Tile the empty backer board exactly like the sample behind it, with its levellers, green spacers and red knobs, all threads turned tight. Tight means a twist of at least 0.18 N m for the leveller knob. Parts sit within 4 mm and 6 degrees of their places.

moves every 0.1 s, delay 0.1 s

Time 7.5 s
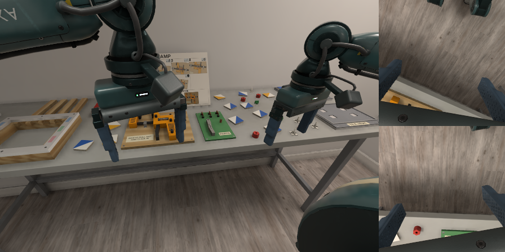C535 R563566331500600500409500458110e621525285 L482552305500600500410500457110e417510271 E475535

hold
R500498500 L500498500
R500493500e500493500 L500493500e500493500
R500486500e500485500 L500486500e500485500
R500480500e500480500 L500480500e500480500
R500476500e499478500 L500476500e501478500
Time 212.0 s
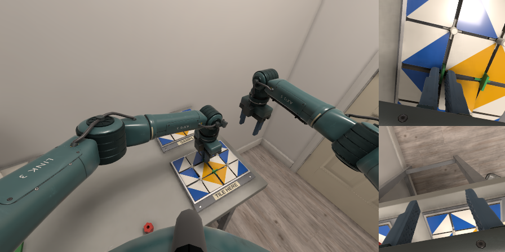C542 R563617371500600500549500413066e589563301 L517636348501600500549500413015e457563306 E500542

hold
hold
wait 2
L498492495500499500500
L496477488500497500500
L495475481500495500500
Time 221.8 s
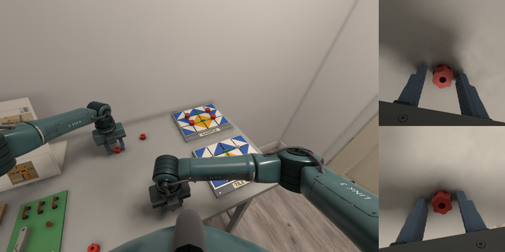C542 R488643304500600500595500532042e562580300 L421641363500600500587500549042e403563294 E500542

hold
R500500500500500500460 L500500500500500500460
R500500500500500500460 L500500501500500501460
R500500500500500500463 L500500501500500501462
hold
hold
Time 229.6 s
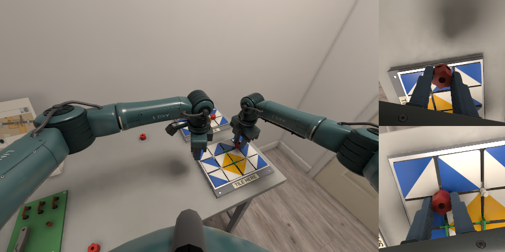C542 R555635364500600501529501404025e591566300 L507618339500600500499500600025e440558309 E500542

R500502500499555500500
R500502500499555500500
R500501500500552501500
R500501500500533501500
hold
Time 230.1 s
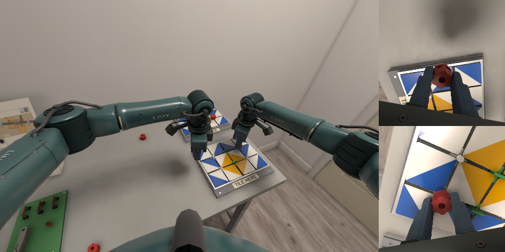C542 R555635364500600500441500419025e591567299 L507618339500600500499500600025e440558308 E500542

hold
R500501500500500500500
R500502500500500500511
hold
hold
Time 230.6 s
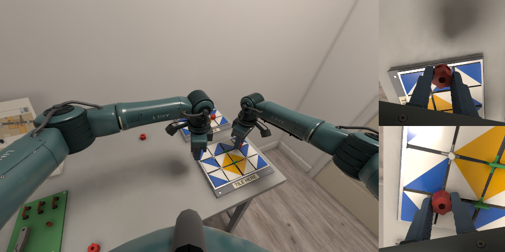C542 R555635364500600500434500425031e591568299 L507618339500600500499500600025e440558309 E500542

hold
R500499500500496500500
R500499500500476500500
R501500500501454500500
R501500500501445500500
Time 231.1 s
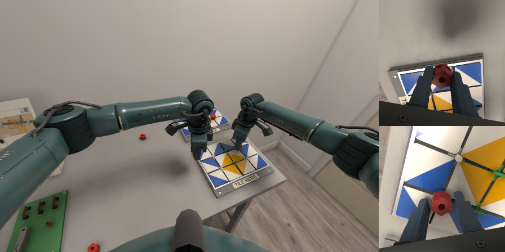C542 R555635364500600500455500411036e591567299 L507618339500600500499500600025e440558308 E500542

R500500500500444499500
R499500500500443499500
R499500500501443500500
R500500500501443500500
R501500500500444500500
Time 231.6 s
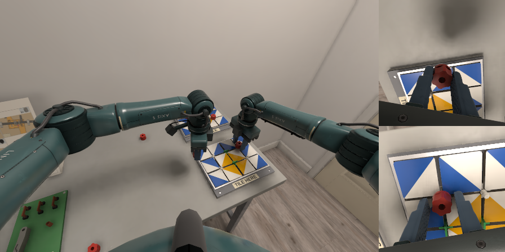C542 R555635364500600500558501419036e591565300 L507618339500600500499500600025e440558308 E500542

R500500500500444500500
R499500500501444500500
R500500500501443499500
R500500500501442499500
R500500500500443500500
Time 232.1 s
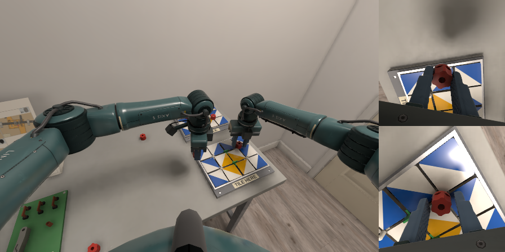C542 R555635364500600500599500514036e591564300 L507618339500600500499500600025e440558308 E500542

R500500500500444500500
R500500500500443500500
R500500500501443500500
R500500500501443500500
R500500500500444499500
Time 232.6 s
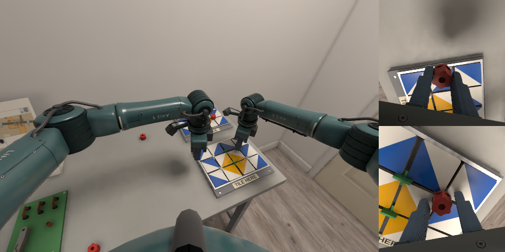C542 R555636364500600500534500594036e592562301 L507618339500600500499500600025e440558308 E500542

R500500500500443499500
R500500500500443500500
R500500500500443500500
R500500500501444500500
R500500500501443500500
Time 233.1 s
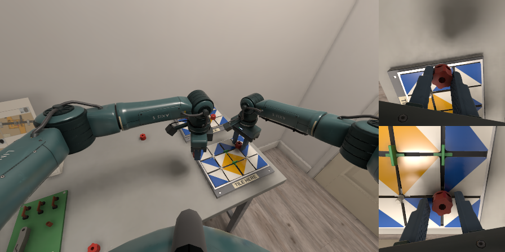C542 R555636364500600500432500573036e591561301 L507618339500600500499500600025e440558308 E500542

R500500500500447500500
R500500500500468500500
R500500500500489500500
hold
hold
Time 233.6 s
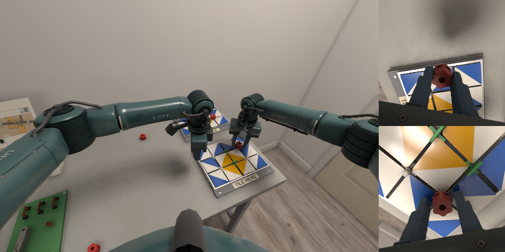C542 R555636364500600500402500520036e592560301 L507618339500600500499500600025e440558308 E500542

R500500500500500500464
hold
hold
hold
R500500500500504500500
R500500500500524500500
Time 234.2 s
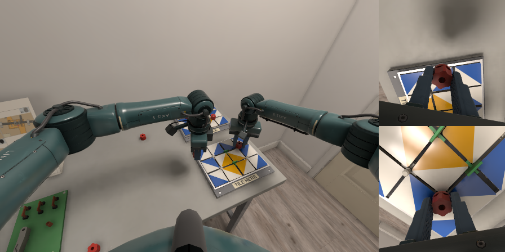C542 R555636364500600500402500520027e592560301 L507618339500600500499500600025e440558308 E500542

R500500500500546500500
R500500500499555500500
R500500500499557500500
R500500500500557500500
R500500500500557500500
